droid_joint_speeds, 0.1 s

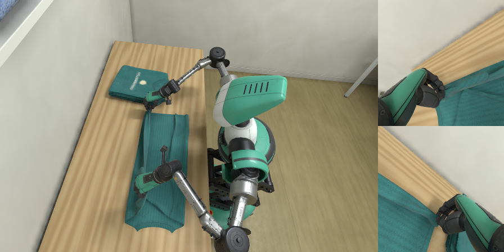R joints -34 104 43 127 54 -52 63, 532 -269 67, 13 0 -99, 99 1 13, 0, tips 17 45 122, 21 59 126, 4 55 125, -13 51 122, -27 53 109. L joints 114 77 -86 129 68 -81 63, 498 260 146, 1 -1 -100, -99 -17 -1, 0, tips 16 -47 121, 20 -60 126, 4 -55 124, -12 -52 122, -28 -54 109. Torso joints 154. Base. Camera 411 674 1134, -8 -61 -79, -99 0 11

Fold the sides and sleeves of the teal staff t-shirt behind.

[0.01, -0.01, -0.02, 0.03, 0.09, -0.06, -0.04, 1.00, 0.000, 0.000, 0.000, 0.000, 0.000, 0.000, 0.000, 0.000, 0.000, 0.000, 0.000, 0.000, 0.000, 0.000, 0.000, -0.10, 0.17, -0.02, 0.32, -0.09, -0.12, 0.35, 1.00, 0.000, 0.000, 0.000, 0.000, 0.000, 0.000, 0.000, 0.000, 0.000, 0.000, 0.000, 0.000, 0.000, 0.000, 0.000, 0.000, 0.000, 0.000, 0.00]
